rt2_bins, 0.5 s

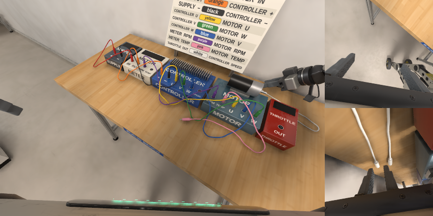R 578 -464 48, 50 40 -77, -63 78 0, 24. L 294 429 215, 20 -3 -98, -15 -99 0, 110. Base. Head 2 54. Camera 113 2 483, 58 2 -81, 3 -100 0

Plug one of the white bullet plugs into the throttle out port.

0 140 134 121 128 127 125 200 128 128 128 128 128 128 0 128 128 128 128 128
